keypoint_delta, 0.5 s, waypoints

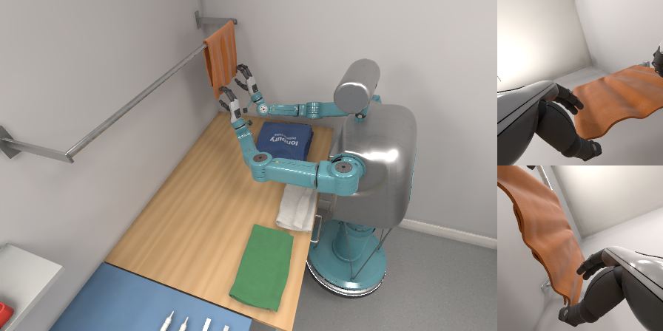R -93 591 1301, -70 -31 64, 23 -95 -22, 65, tips 15 7 124, 21 87 125, 4 87 125. L -162 602 1105, -68 -31 66, -22 95 21, 64, tips 15 -7 124, 21 -86 126, 4 -86 125. Base. Camera 1730, -4 69 72, 100 6 0

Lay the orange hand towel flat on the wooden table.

R492501534487479481496492481t500500500i500500500m500499500 L486503513484483481495487478t500500500i500500500m500500500 B500500500
